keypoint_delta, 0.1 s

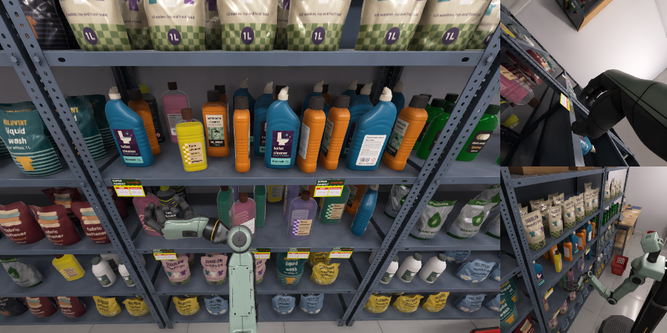R -267 430 472, -61 -25 75, -77 0 -63, 53, tips 20 20 149, 30 92 150, 8 92 150, -14 49 79. Base. Head 0 31. Camera 1513, 0 52 85, 100 0 0

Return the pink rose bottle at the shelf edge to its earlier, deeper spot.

R477520510497498500493498491t500500500i500500500m500500500r500500499
